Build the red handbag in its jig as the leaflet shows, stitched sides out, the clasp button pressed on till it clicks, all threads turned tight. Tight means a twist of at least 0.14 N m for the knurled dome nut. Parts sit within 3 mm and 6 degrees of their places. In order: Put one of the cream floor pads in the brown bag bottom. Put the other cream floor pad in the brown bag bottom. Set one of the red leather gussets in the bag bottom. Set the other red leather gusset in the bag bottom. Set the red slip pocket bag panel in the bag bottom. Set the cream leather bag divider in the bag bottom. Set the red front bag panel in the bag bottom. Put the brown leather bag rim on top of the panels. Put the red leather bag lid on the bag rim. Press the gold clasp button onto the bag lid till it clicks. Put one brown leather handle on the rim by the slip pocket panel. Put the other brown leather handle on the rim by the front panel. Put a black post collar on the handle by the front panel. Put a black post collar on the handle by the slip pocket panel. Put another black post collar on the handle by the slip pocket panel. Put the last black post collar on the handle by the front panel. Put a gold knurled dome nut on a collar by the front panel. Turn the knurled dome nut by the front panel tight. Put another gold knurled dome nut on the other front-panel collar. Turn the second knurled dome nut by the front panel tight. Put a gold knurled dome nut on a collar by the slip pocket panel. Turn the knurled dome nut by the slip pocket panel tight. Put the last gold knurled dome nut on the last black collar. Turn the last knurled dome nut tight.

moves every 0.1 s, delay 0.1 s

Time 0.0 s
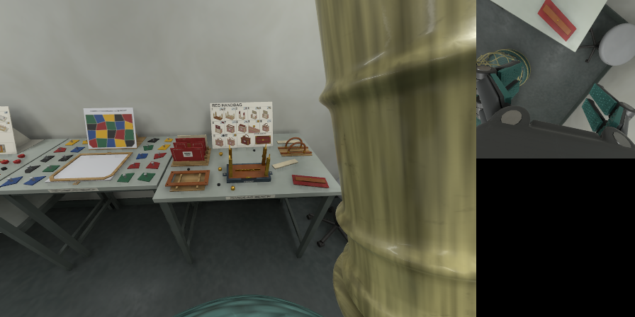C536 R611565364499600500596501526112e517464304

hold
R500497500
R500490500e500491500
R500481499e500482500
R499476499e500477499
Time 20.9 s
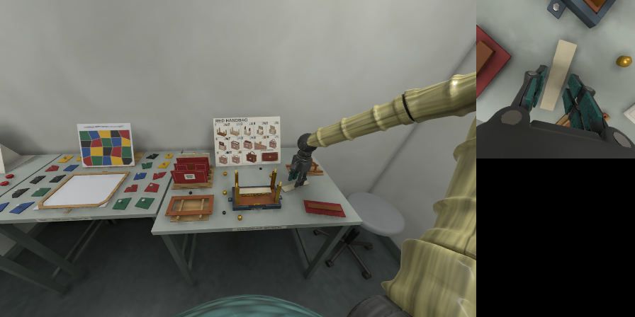C536 R575647403499600499462501592041e629512329

R500518503e498510510
R500513501
R500506499
hold
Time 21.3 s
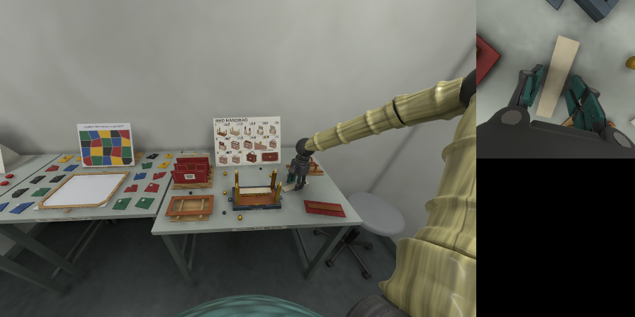C536 R575654404500600499461501592052e627515333

hold
hold
R500500499501500500460
R499500499500500500460
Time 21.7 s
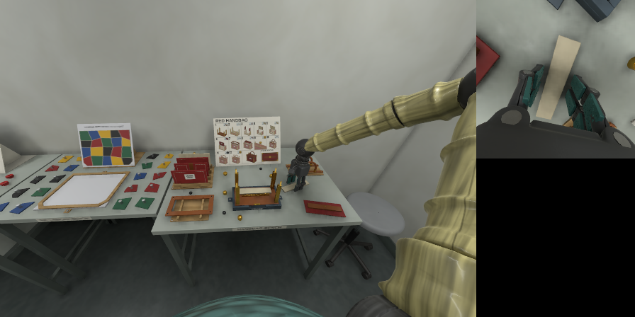C536 R575654404500600499461501592052e627515334

R499499500500500500460
R499499500500500500465
R500498500
R500490499
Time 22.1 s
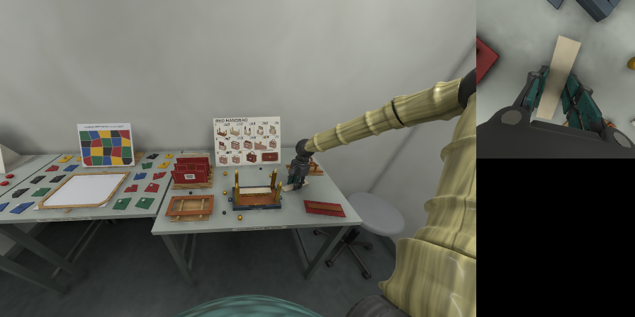C536 R575654404500600499461501592035e627515333

R499479499500501500500
R499465499500502500500
R499454500500503500500e507482478
R499448500500503500500e507482476
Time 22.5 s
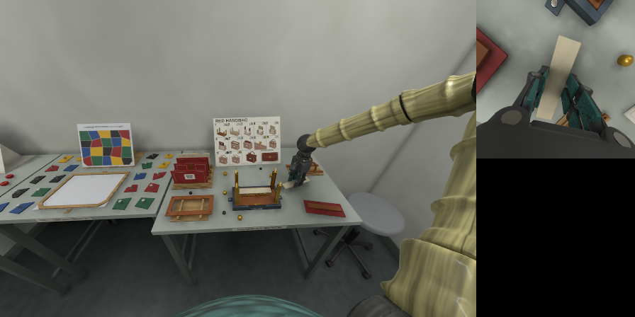C536 R575646404500600500463500593035e629511329

R499447500499504499500e505481477
R497447499499504499500
R492448496499504500500
R481453491500504500500
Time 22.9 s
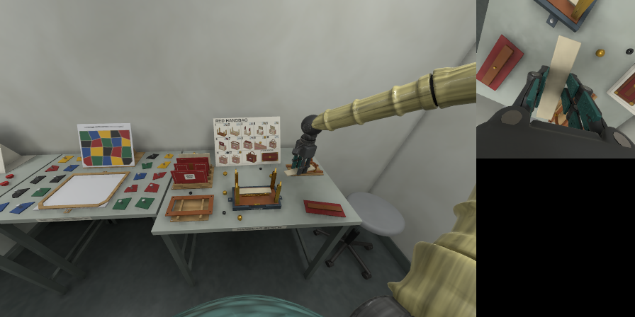C536 R574621403500600500468500595035e631500316

R471459486500504500500
R462468482499504500500e483478491
R456477478499504500500e480480495
R455482477500504500500e478479497
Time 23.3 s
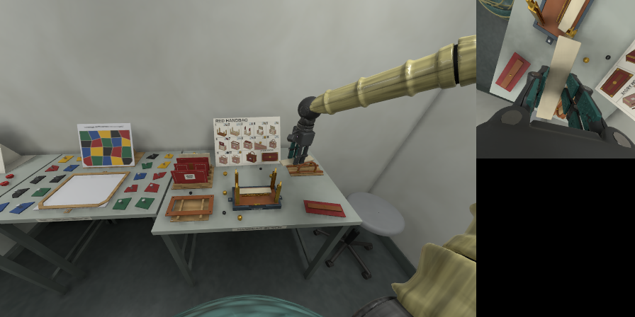C536 R561604397500600500474500597035e623489312

R454482477500504500500e477479497
R454482477499504501500
R454483477499504501500
R454484477500504501500
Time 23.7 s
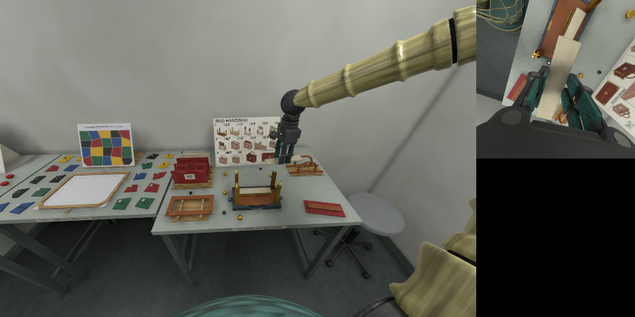C536 R541597387500600500480500598035e612480310

R454486477500504501500
R459497480500504501500e474488503
R467512484499504501500
R479531490499504501500
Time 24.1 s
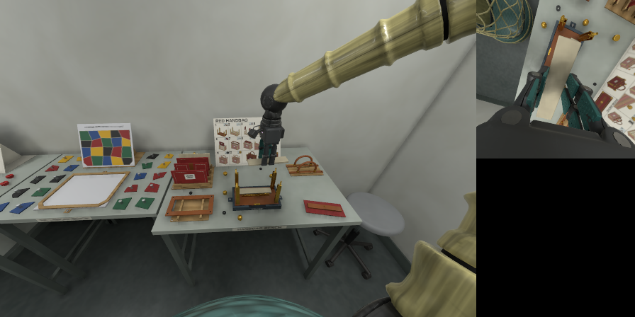C536 R523594378501600500486500599035e599474311

R489543496500504501500
R495545498500504501500
R499539499
R501527500500502500500e491507515
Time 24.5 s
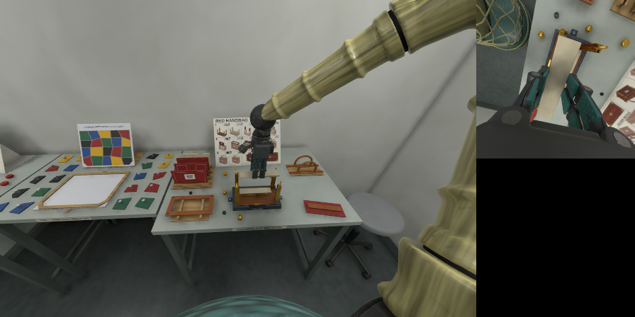C536 R519609376500600499492501600035e591475318

R500515500
R500506499
hold
hold
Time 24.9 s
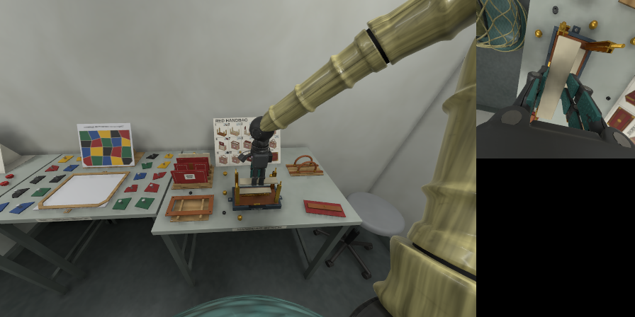C536 R519617376500600499494501600035e588477323

hold
R500504501
R499508501
R499509501
